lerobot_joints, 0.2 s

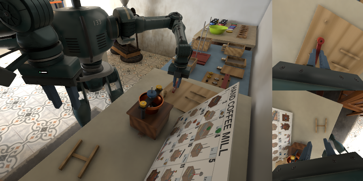R joints 108 27 -89 83 -75 102 87, 496 -118 273, 0 -1 -100, -50 -86 1, 40. L joints 85 92 -101 121 81 -79 -22, 314 416 44, -3 3 -100, 80 61 -1, 13. Torso joints 354. Base. Camera 804 -62 512, -72 32 -62, 42 91 -2
{"right_j1.pos": 107.9, "right_j2.pos": 27.1, "right_j3.pos": -88.7, "right_j4.pos": 82.5, "right_j5.pos": -75.3, "right_j6.pos": 101.7, "right_j7.pos": 87.2, "right_grip.pos": 36, "left_j1.pos": 85.1, "left_j2.pos": 91.9, "left_j3.pos": -100.7, "left_j4.pos": 121.2, "left_j5.pos": 81.4, "left_j6.pos": -78.8, "left_j7.pos": -22.4, "left_grip.pos": 12, "t1.pos": 353.9, "forward.pos": 0.0, "left.pos": 0.0, "turn_left.pos": 0.0}

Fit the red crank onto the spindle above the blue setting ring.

{"right_j1.pos": 107.8, "right_j2.pos": 27.1, "right_j3.pos": -88.7, "right_j4.pos": 82.5, "right_j5.pos": -75.3, "right_j6.pos": 101.7, "right_j7.pos": 87.2, "right_grip.pos": 36, "left_j1.pos": 88.5, "left_j2.pos": 90.8, "left_j3.pos": -95.4, "left_j4.pos": 122.8, "left_j5.pos": 85.8, "left_j6.pos": -86.4, "left_j7.pos": -21.1, "left_grip.pos": 0, "t1.pos": 354.0, "forward.pos": 0.0, "left.pos": -0.1, "turn_left.pos": 0.0}
